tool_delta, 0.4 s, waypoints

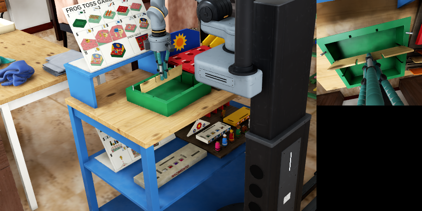R -37 723 1670, 0 100 0, 24 0 97, 11. Base. Camera 816, -4 46 89, 100 8 0

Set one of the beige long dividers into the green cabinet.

R500500531500502501490 B500501500
